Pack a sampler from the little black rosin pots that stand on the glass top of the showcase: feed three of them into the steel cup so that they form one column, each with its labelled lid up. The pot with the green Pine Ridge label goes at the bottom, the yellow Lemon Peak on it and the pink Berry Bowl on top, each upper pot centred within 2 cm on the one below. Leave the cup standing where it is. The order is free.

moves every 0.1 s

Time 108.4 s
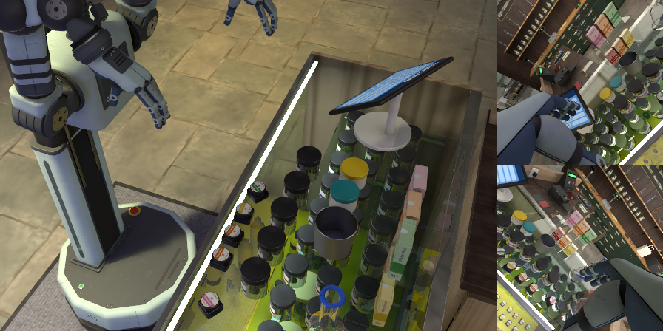C546 R453647424500600500593500463081t513490603i518589604m503590605r489590602e393629474 L499656506500600499407501536081t513510603i518411604m503411605r489410602e435631567

R499500502 L499500502
Rm500499500
Ri498500500m500484499r500491501
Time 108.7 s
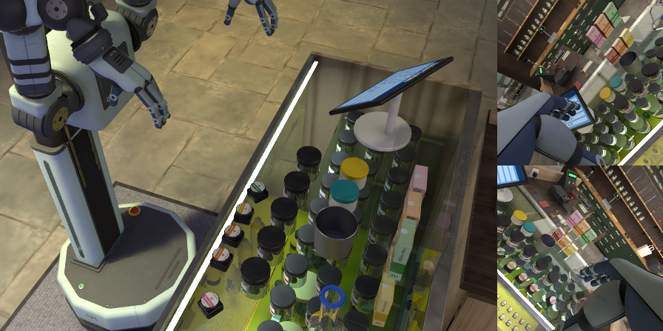C546 R453647424500600500593500463081t513490603i518589604m503588605r489590602e393629473 L499656506500600500407500536081t513510603i518411604m503411605r489410602e435631567

Ri496500500m500463488r500464495
Ri496500500m501453468r502447473
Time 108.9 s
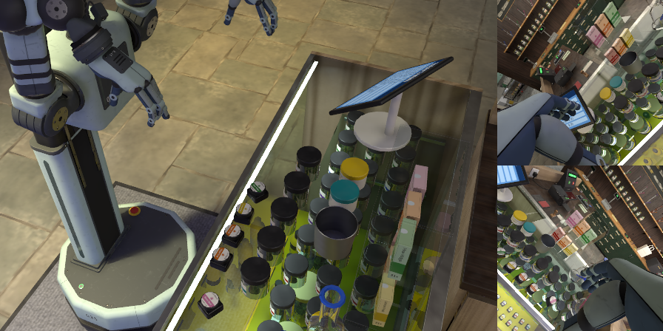C546 R453647424500600500593500463073t513490603i515589604m503561599r489564601e393629473 L499656506500600500407501536081t513510603i518411604m503411605r489410602e435631567

Ri497500500m502465463r502458456
Rm501485474
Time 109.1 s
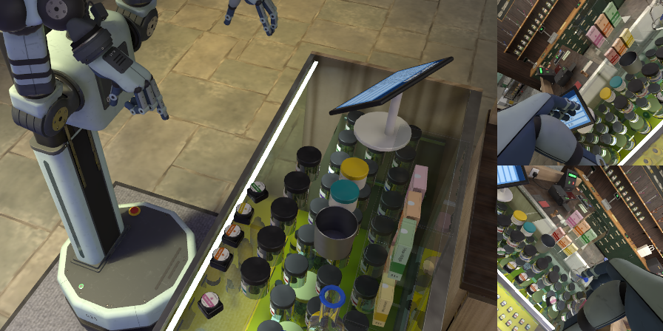C546 R453647424500600500593500463061t513490603i513589604m505538572r491534568e393629473 L499656506500600500407501536081t513510603i518411604m503411605r489410602e435631567

Rr501496482
Rm500499495r500499494
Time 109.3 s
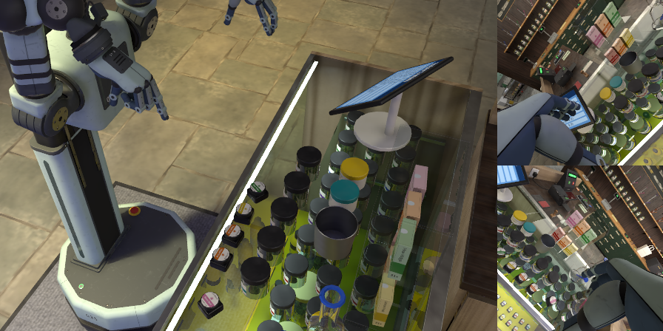C546 R453647424500600500593500463061t513489603i513589604m505537566r492533559e393629473 L499656506500600500407501536081t513510603i518411604m503411605r489410602e435631567

Rm500500496r500500496
R503505504t500503501i500497501
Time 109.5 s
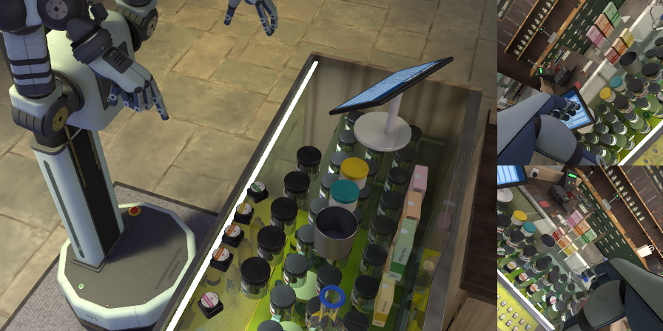C546 R453648424500600500593500463061t513489603i513589604m505537563r491533557e393629473 L499656506500600500407501536081t513510603i518411604m503411605r489410602e435631567

R509512508t500508502i500493502m501500497r500500497e509499518
R518521514t500503501i500498501m500500499r500500499e512499528 L500501502
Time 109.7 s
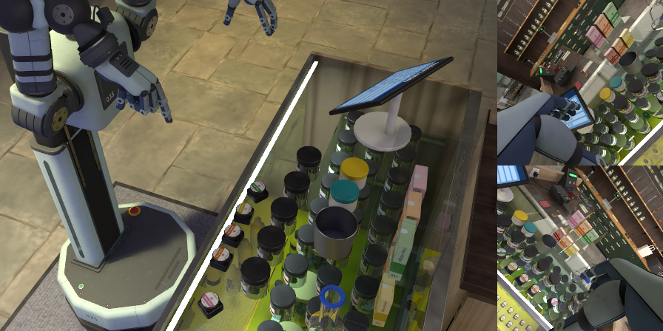C546 R456651426500600500593500463054t513494605i513584605m505537562r491533555e395629477 L499656506500600500407501536081t513510603i518411604m503411605r489410602e435631567

R525529519t500501500i500499500e518502534
R529534522t500501500i500498500e525507534
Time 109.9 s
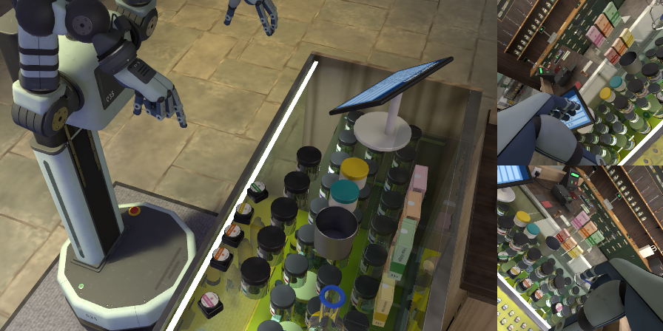C546 R462658430500600500593500463054t513494604i513584605m505537562r491533555e398629484 L499656506500600500407501536081t513510603i518411604m503411605r489410602e435631567

R530537523499501499500t500507502i500493502m500500499r500501499
R522528517t500501500i499500500m500500501r500501500e517507523
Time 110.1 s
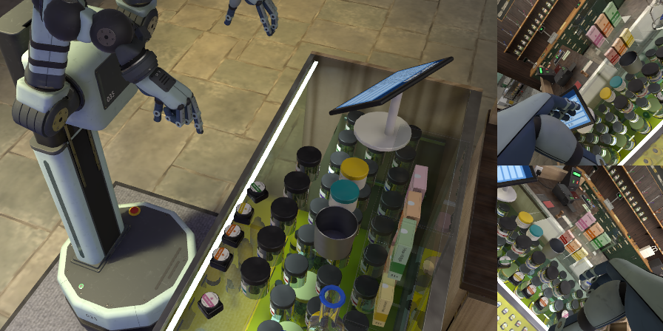C546 R469666435500600500593500463049t513497605i513581606m505537562r491534555e404631492 L500656506500600500407500536081t513510603i518411604m503411605r489410602e435631567

R509512508i500502500m500500501e499500507
Ri500502499r500500501e488496497
